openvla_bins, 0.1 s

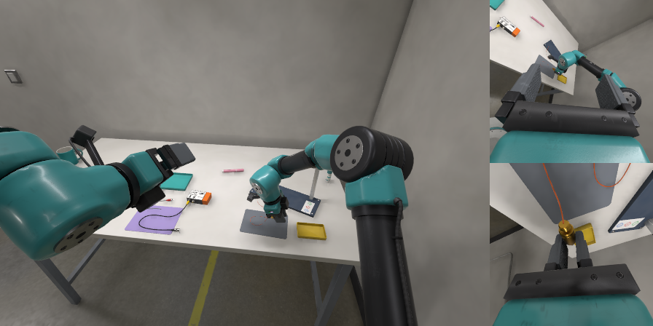R 138 207 851, 38 77 51, 29 -63 72, 17. L -147 9 418, 32 -23 92, 76 -51 -39, 94. Camera 1522, 0 -84 -54

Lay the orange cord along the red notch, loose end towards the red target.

131 118 119 136 136 137 1 128 128 128 128 128 128 255
